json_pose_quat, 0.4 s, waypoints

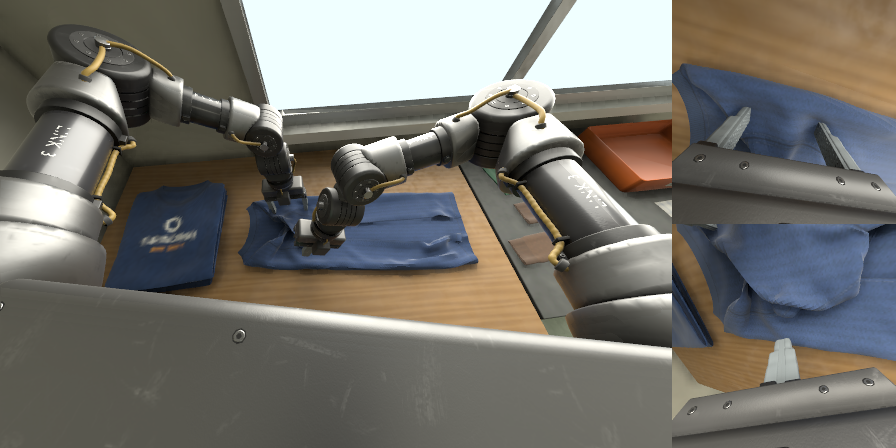R 338 107 67, -9 40 -91, 21 -89 -41, 0. L 501 194 19, 0 0 -100, 22 -97 0, 90. Base. Head 6 60. Camera 116 7 616, 49 5 -87, 10 -99 0
{"right": {"position": [0.338, 0.107, 0.067], "rotation": [0.211, -0.971, -0.112, 0.025], "gripper": 0.000}, "left": {"position": [0.501, 0.194, 0.019], "rotation": [0.002, 0.994, 0.112, 0.000], "gripper": 0.090}, "base": [0.000, 0.000, 0.000], "head": [0.100, 1.051]}

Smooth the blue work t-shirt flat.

{"right": {"position": [0.335, 0.139, 0.052], "rotation": [0.234, -0.965, -0.112, 0.026]}, "left": {"position": [0.501, 0.194, 0.018], "rotation": [0.000, 0.994, 0.113, 0.000]}, "head": [0.098, 1.051]}
